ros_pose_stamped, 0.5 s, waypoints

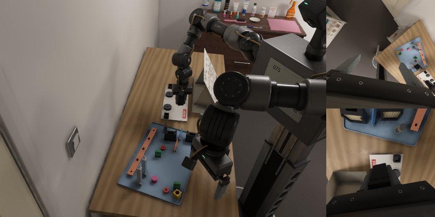R 229 -538 938, 0 0 -100, 93 -36 0, 35. L 608 176 1339, 0 0 -100, 0 -100 0, 110. Base. Camera 929 482 1952, -37 -65 -66, -89 46 5
right_pose: {position: {x: 0.2295, y: -0.5376, z: 0.9380}, orientation: {x: -0.825, y: -0.566, z: 0.000, w: 0.001}}
right_gripper: {position: 0.0354}
left_pose: {position: {x: 0.6079, y: 0.1764, z: 1.3388}, orientation: {x: 1.000, y: 0.000, z: 0.000, w: 0.000}}
left_gripper: {position: 0.1100}
base: {forward: 0.0000, left: 0.0000, turn_left: 0.000}

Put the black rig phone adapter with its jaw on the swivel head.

right_pose: {position: {x: 0.1431, y: -0.6470, z: 0.9372}, orientation: {x: -0.879, y: -0.476, z: -0.001, w: 0.002}}
right_gripper: {position: 0.0240}
left_pose: {position: {x: 0.6083, y: 0.1769, z: 1.3385}, orientation: {x: 1.000, y: -0.001, z: 0.000, w: 0.000}}
base: {forward: 0.0000, left: -0.0001, turn_left: 0.001}
